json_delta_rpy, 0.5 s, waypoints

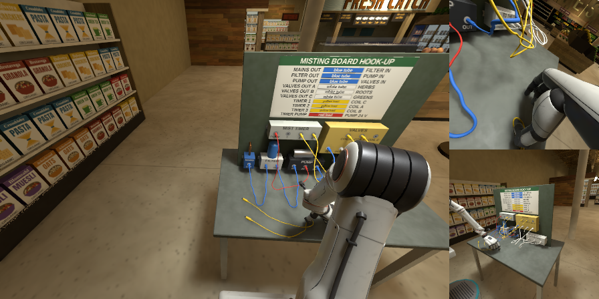R 517 -308 796, 14 0 -99, 15 -99 3, 57, tips 16 11 167, 20 118 175, 9 62 106, -14 57 94, -30 56 84. Base. Camera 27 160 1584, 81 3 -59, 4 -100 0

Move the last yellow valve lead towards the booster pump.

{"arm": {"position": {"x": -1.8, "y": -0.8, "z": 18.5}, "rotation": {"roll": 1.4, "pitch": 0.4, "yaw": -0.1}, "grip": 0.31, "thumb": {"thumb_x": 4.0, "thumb_y": 14.2, "thumb_z": 4.6}, "index": {"index_x": 1.0, "index_y": -3.7, "index_z": -0.2}, "middle": {"middle_x": 0.2, "middle_y": 0.3, "middle_z": -0.4}, "ring": {"ring_x": -0.1, "ring_y": -0.1, "ring_z": 0.0}, "little": {"little_x": -0.1, "little_y": -0.9, "little_z": 0.9}}, "base": {"forward": 0.0, "left": -0.2, "turn_left": 0.0}}
